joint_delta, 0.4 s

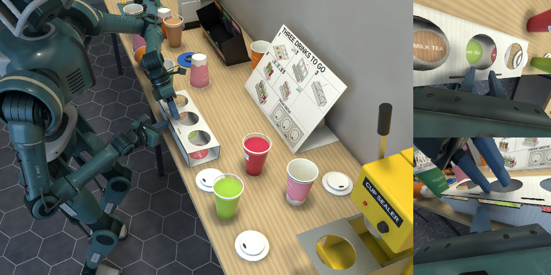R joints -5 20 -41 119 -150 29 -19, 364 52 903, 55 79 -27, 82 -57 1, 0. L joints 60 39 -75 126 -129 78 106, 406 54 949, 35 -31 -88, 32 -85 42, 30. Torso joints 437. Base. Camera 578 -1022 1927, -4 70 -71, 100 5 0

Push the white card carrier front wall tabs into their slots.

R500499500500500500500501 L494497496503490500507501 B500500500
